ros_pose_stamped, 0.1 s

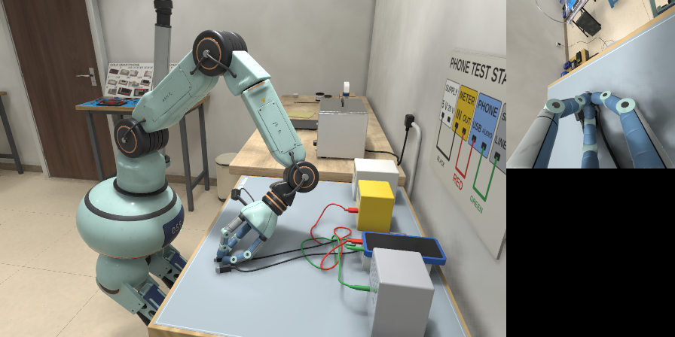R 297 -266 16, -62 -48 -62, 49 38 -79, 3, tips 0 -8 146, 9 4 147, -9 4 147. Base. Camera 510 -870 489, -21 90 -38, 97 22 -2
pose: {position: {x: 0.2966, y: -0.2658, z: 0.0160}, orientation: {x: -0.397, y: -0.808, z: 0.392, w: 0.192}}
gripper: {position: 0.0030}
thumb: {thumb_x: 0.0000, thumb_y: -0.0081, thumb_z: 0.1463}
index: {index_x: 0.0094, index_y: 0.0040, index_z: 0.1466}
middle: {middle_x: -0.0094, middle_y: 0.0040, middle_z: 0.1468}
base: {forward: 0.0000, left: 0.0000, turn_left: 0.000}

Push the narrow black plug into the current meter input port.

pose: {position: {x: 0.2967, y: -0.2658, z: 0.0250}, orientation: {x: -0.397, y: -0.808, z: 0.391, w: 0.192}}
gripper: {position: 0.0000}
thumb: {thumb_x: 0.0000, thumb_y: -0.0038, thumb_z: 0.1439}
index: {index_x: 0.0027, index_y: 0.0019, index_z: 0.1435}
middle: {middle_x: -0.0027, middle_y: 0.0030, middle_z: 0.1439}
